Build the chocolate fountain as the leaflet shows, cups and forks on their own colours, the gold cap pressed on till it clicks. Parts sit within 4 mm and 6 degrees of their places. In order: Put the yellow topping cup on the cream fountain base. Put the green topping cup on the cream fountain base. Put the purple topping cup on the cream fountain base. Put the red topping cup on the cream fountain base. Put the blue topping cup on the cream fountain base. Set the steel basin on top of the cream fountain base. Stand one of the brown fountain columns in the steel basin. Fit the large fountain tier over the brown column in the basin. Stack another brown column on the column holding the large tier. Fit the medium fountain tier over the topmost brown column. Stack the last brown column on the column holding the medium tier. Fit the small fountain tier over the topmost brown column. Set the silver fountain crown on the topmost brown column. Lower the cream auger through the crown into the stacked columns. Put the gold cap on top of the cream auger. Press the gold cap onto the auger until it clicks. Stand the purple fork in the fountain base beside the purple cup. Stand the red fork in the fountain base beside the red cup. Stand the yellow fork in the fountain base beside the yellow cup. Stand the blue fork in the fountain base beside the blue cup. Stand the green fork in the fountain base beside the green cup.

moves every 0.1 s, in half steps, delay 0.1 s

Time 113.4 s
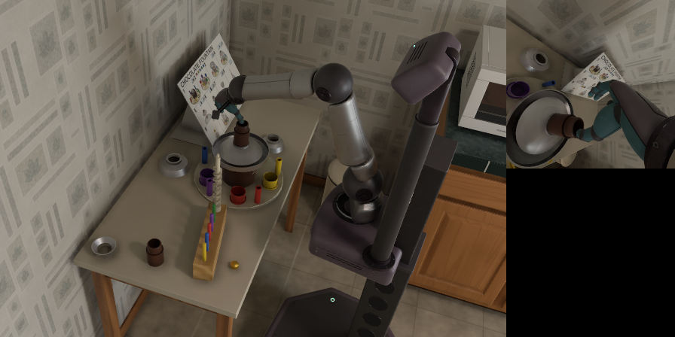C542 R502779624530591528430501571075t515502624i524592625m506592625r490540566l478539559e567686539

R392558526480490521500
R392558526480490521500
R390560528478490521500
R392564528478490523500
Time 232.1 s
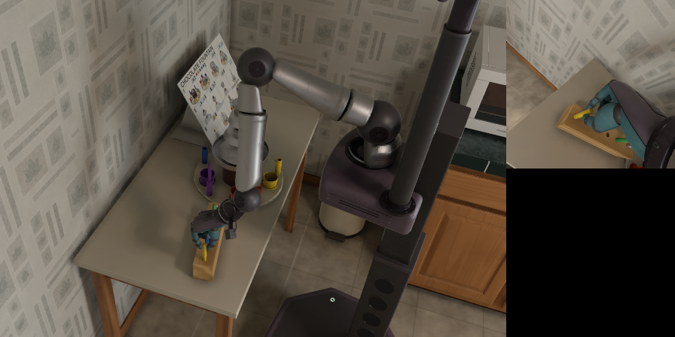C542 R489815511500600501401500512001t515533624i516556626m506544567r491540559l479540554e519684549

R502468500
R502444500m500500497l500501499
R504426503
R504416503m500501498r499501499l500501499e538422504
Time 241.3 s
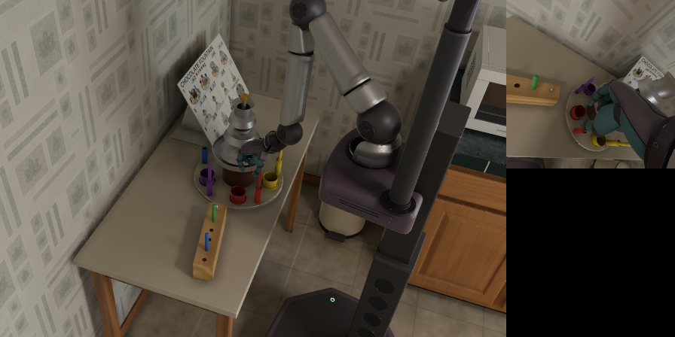C542 R518798571499600501415499553017t515524624i515570625m506543574r490540566l479540559e545663582

R435502380500494500500e431512413
R435500380500494500500e441512415
R435500378500494500500e447512416
R435500378498494500500
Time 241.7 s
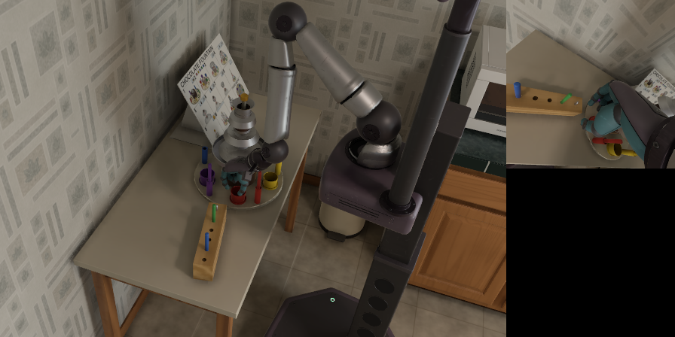C542 R506798550499600501413499550017t515524624i515570625m506543574r490540566l479540559e534665567

R437502380498494498500
R438506384498494498500
R445510395500494500500
R460526424
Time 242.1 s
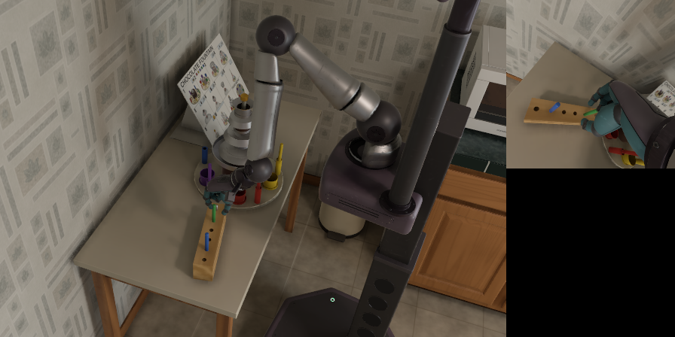C542 R496799531500600500412500547017t515524624i515570625m506543574r490540566l479540559e529667556

R479538456
R493534483
hold
hold
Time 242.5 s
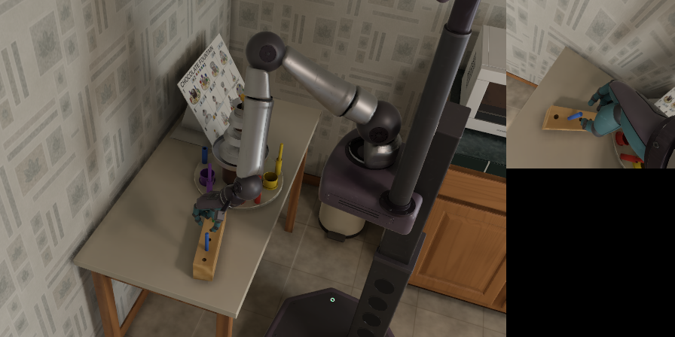C542 R491804521500600501411500546017t515524624i515570625m506543574r490540566l479540559e524673549

hold
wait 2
R504500503
R503500505
hold
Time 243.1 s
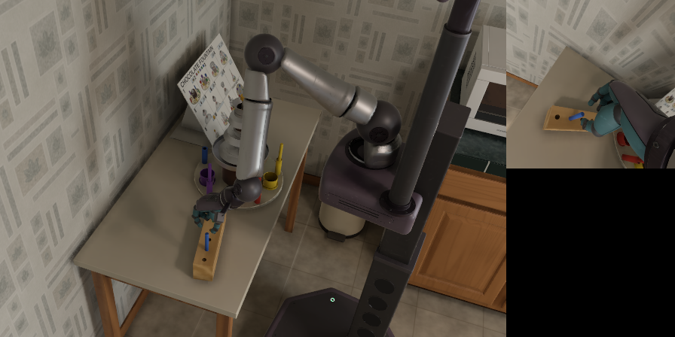C542 R490805521500600500411500546017t515524624i515570625m506543574r490540566l479540559e523674548

R504498503
hold
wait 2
R502518500e491522507
R502538500
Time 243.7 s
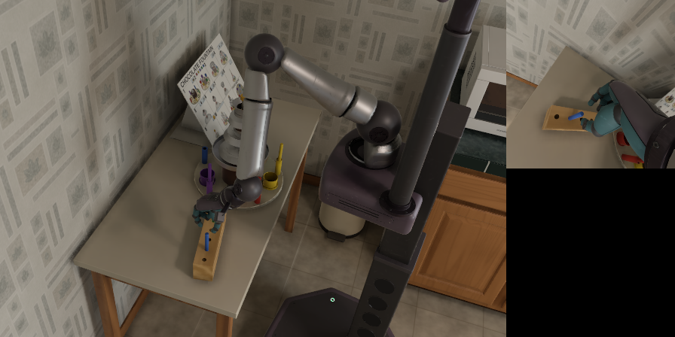C542 R491805521500600500411500546017t515524624i515570625m506543574r490540566l479540559e523674549

R502552500
R502550502500500500500
R502534500
R502520500
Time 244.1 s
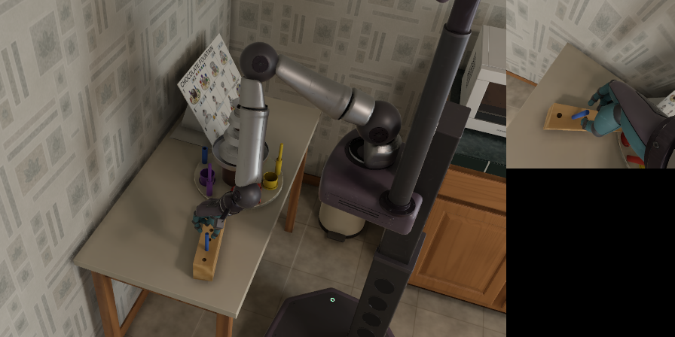C542 R490812521500600500411500546017t515524624i515570625m506543574r490540566l479540559e520682549

hold
hold
hold
Rt500505500i500496500
hold
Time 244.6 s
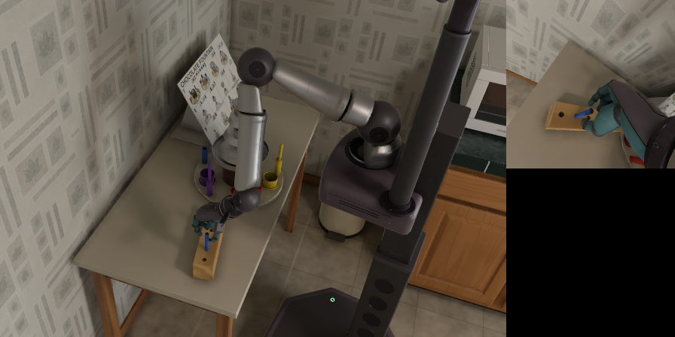C542 R490815521500600500411500546017t515524624i515570625m506543574r490540566l479540559e519684549

hold
Rt500504500i500496500
Rt500503500i500496500
Rt500503500i500496500
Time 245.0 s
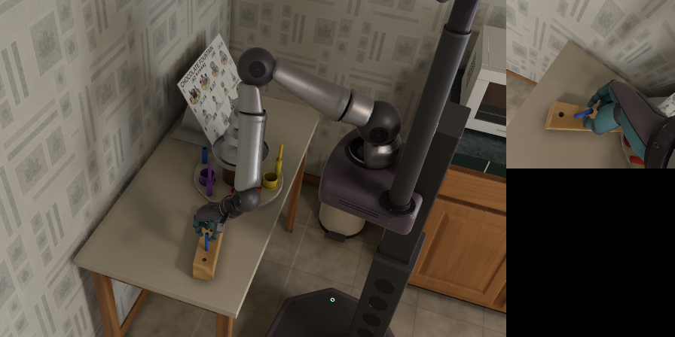C542 R490815521500600500411500546009t515530624i516565625m506543574r490540566l479540559e519684549

Rt500503500i500496500
Rt500503500i500496500
Rt500503500i500495500
Rt500504500i501495500
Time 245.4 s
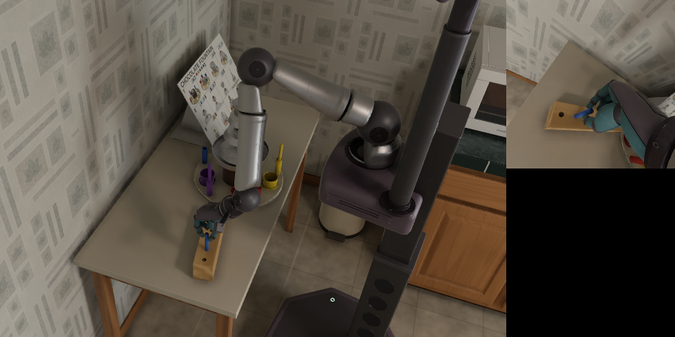C542 R490815521500600500411500546004t515533624i516561625m506543574r490540566l479540559e519684549

Ri501495500
Rt500503499i500497499
Rt501507498i501493497m500500497r500500498l500500498
Rt501510497i502491496r500500497
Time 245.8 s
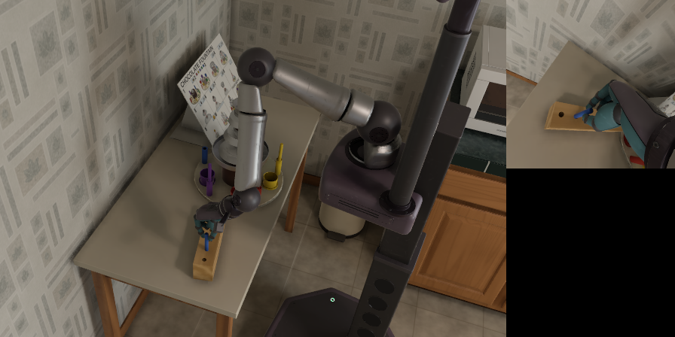C542 R490815521500600500411500546001t515534625i516558626m506543574r490540566l479540559e519684549

Ri502491497m500500497l501500497
Rt501511497i501491497m500500497r500500497
Rm500500497r500500497l501501498
Rt501510497i501490497m500500497l500500498
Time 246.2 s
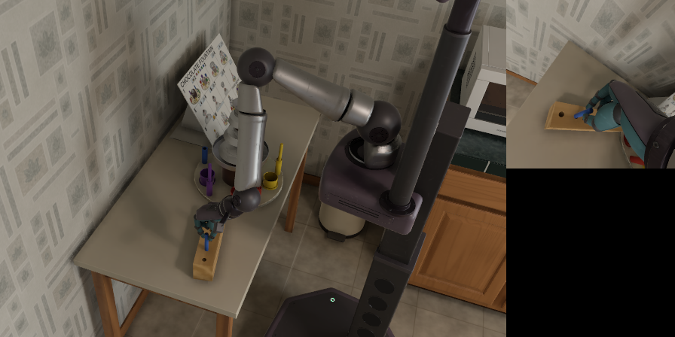C542 R490815521500600500411500546000t515535624i517557625m506543571r490540563l479540556e519684549

Rm500500497r500500497l500500498
hold
R504494501m500500497r500500497l500501498
R504478501
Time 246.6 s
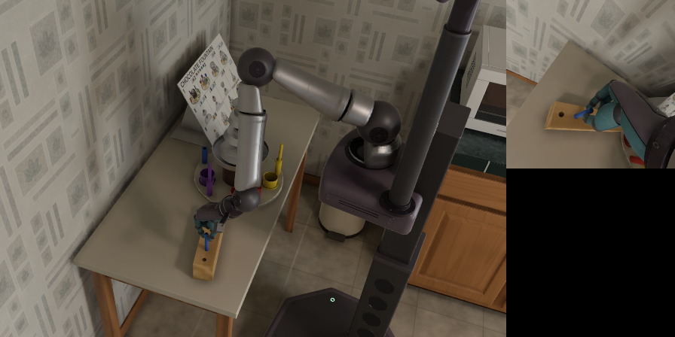C542 R490815521500600500411500546000t515535624i516557626m507544567r491540560l479540554e519684549

R502456500m500500497r499501498l500501498
R502434500
R502420500
R504414501m500501499r500501499l500501499
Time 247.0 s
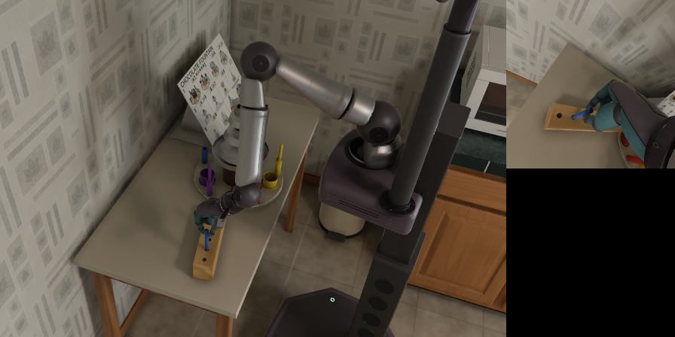C542 R490809521500600500411500546000t515535624i516557626m507544564r490541557l478541552e521678549

R501414506
R490432533500508500500e541440521
R479452563500516500500r500502499
R466474596500524500500
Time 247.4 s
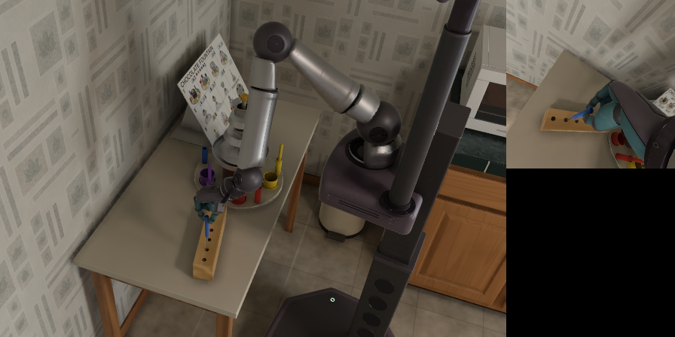C542 R490795522500600500411500546001t515535624i516557626m507545563r490541556l478542551e529665550

R458484615500528500500
R457490623500532500500
R457492625500534500500
R459494625500534500500
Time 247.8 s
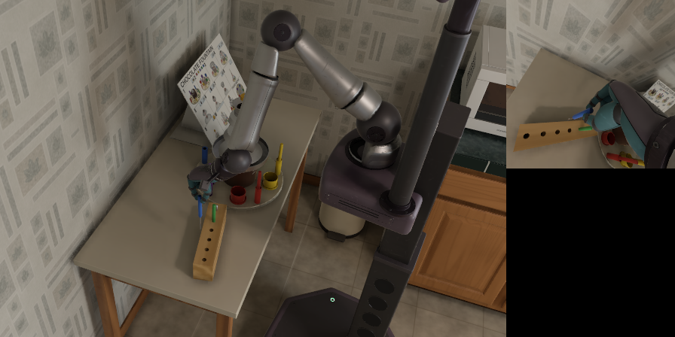C542 R483792540500600500420500560001t515535624i516557626m507545563r490543556l478542551e533662557

R462494628500532500500
R468494630502532500500
R474492631502532502500e510512546
R480492630502534502500
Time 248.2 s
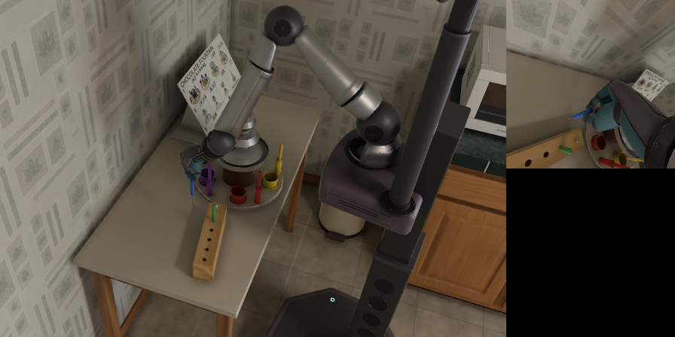C542 R475791564500600500435500576001t515535624i516557626m507545563r490543556l478542551e535663566

R488492632500534500500
R496492633500534500500
R504492633500534500500
R512494634502534502500
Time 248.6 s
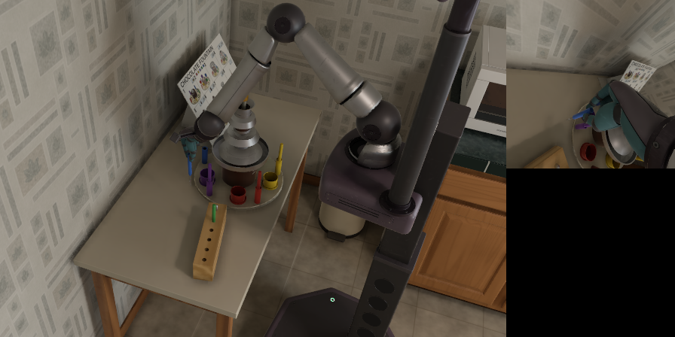C542 R472790584500600500450500586001t515535624i516557626m507545563r490543556l478542551e537665572

R518494633502534500500
R524494632502532500500
R529492631502532500500
R533494629502532500500
